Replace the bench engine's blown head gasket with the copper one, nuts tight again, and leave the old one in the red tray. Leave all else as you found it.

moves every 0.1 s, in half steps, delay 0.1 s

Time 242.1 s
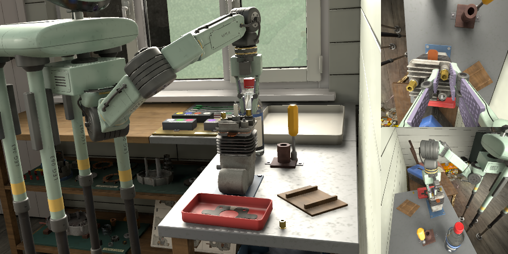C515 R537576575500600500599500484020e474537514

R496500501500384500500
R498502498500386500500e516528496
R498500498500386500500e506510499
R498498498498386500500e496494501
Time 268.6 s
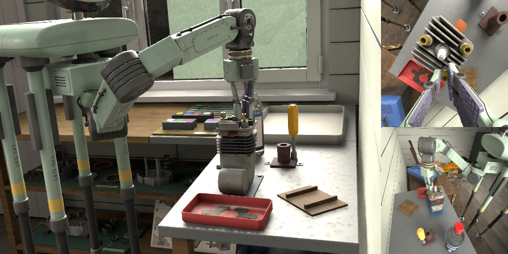C515 R531576560500600500598500522012e462538507

R506500499500618500500e497488505
R504500497500608498500
R504500497500570498500
R502500500498528500500
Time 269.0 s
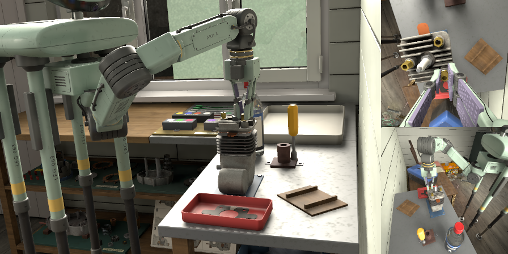C515 R532576560500600500584500446012e461535508

hold
hold
R500500500500464500510
R498500500500426500507
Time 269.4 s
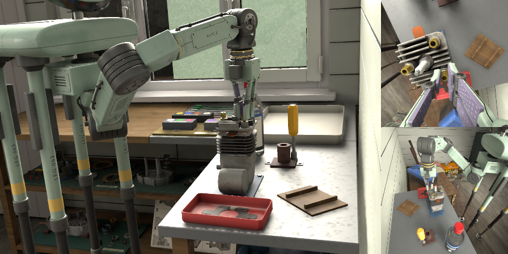C515 R532576560499600499583500444012e460533509

R498500500500402500500
R496500501500392500500
R496500501500384500500e526550488
R498500498500386502500e509520495
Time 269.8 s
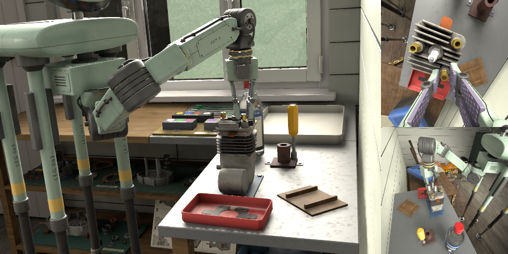C515 R531576560500600500599500512020e465543505

R498500498500384502500e504508497
R498500498500386500500e500502498
R498500498500386500500e498502498
R497500496500386500500e496498501
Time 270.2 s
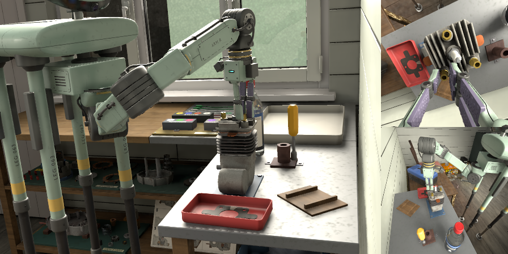C515 R531576559500600500558500582020e467546505

R499500496500384500500e496496501
R499500496500384500500e496494501
R501500496500384500500e502502500
R501500496500384500500e500500500
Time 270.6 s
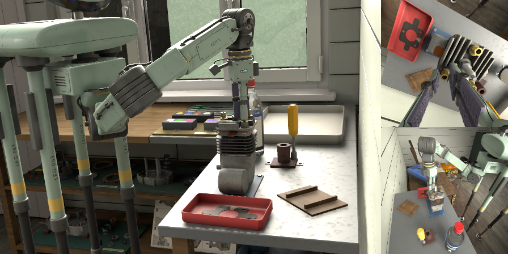C515 R531576559500600500479500598020e466546504

R502500498500384500500e504506499
R502500498500386500500e502500502
R502500500500384500500e498494502
R504498499500384500500e500494502
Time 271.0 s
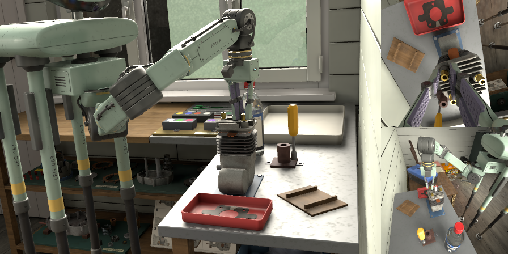C515 R531576558500600500413500549020e466547504

R504500499500386500500e502498502
R504502499500386500500e502498502
R502500500500382500500e504504501
R502498502500384500500e502498502
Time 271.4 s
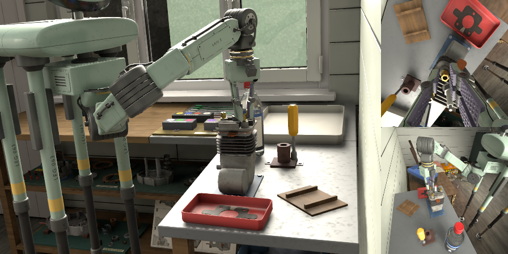C515 R532576558500600500405500469020e466546504

R502500502500386500500e504500501
R503500504500386500500e504500501
R503500504500384500500e502498502
R501500504500392500500e502500502
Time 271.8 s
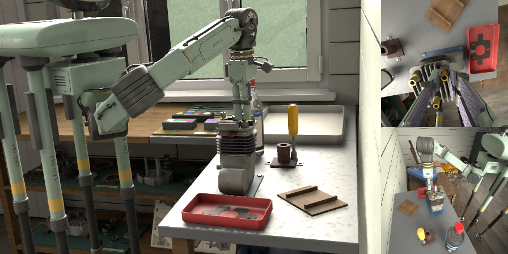C515 R532576559500600500469500405020e467546505

R500500502500432500500
R500500500500472500500
hold
hold
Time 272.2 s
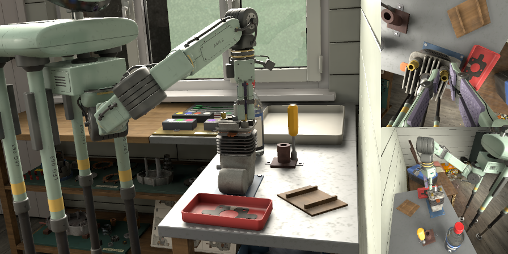C515 R532576559500600500500500400020e468547505

R500500500500536500489e486480502
R500500498500574500500
R497500496500600500500e471454511
R498500498500608500500
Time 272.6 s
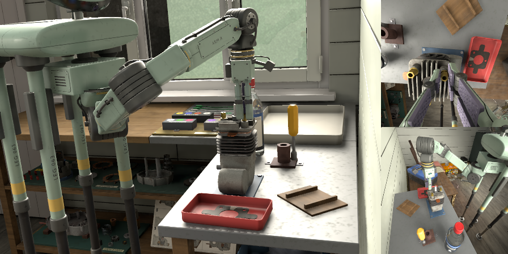C515 R532576558500600500466500406014e466543505

R498500498500614500500e481472507
R498500498500616500500e494494501
R498500498500616500500e494496501
R498500500498616500500e498500500
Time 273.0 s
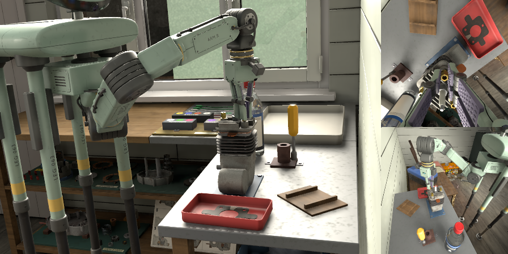C515 R532576558500600500408500461013e461538507

R498500500498614500500e502504498
R498500500500612500500e498500498
R498500500500586498500
R500500502500556498500e498498500
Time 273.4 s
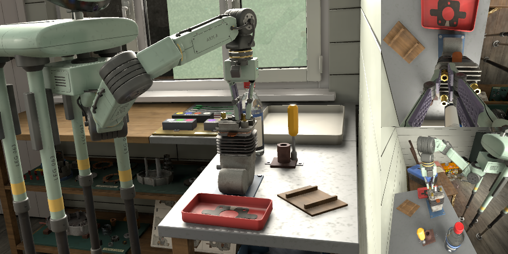C515 R531576558500600500408500538012e461538506

R500500502500542500500e508510497
R500500502500538500500
R500500500500538500500
R500500500500542500500e502504500
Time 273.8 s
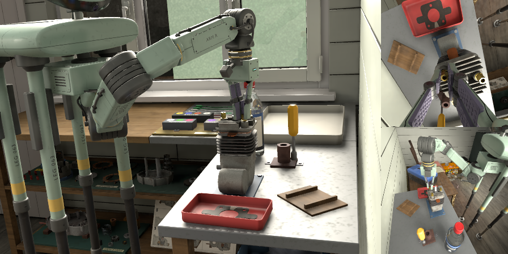C515 R531576558500600500424500565012e461538506

R500500502500570500500e500500500
R500500502500596500500e502500500
R501500504500612498500e502502500
R501500504500610498500e500498502
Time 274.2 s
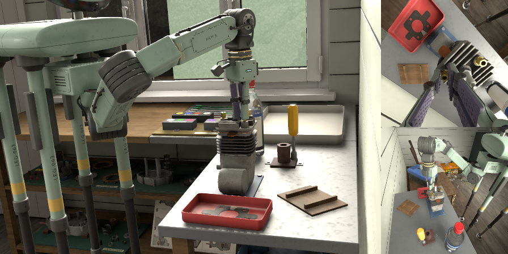C515 R530576559499600500469500595012e461537507

R502500502500586500500
R502498502500558500500e502498502
R502500502500542498500e506510497
R502500502500538498500
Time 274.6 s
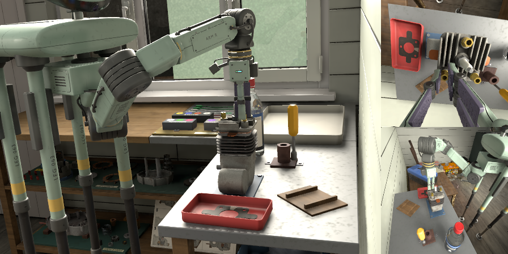C515 R530576559499600500524500597012e461537507

R502500502500538500500
R502498502500544500500e502502500
R502500502500568498500e506508497
R504500501500596498500e506506499
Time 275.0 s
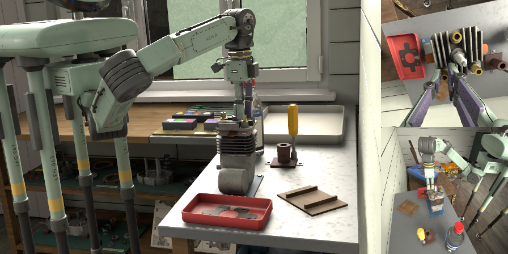C515 R531576559499600500553500585012e461537507

R504500501500612498500e504500501
R504500501500616500500e502498502
R504500501500616500500e502498502
R504500499500614498500e497490505
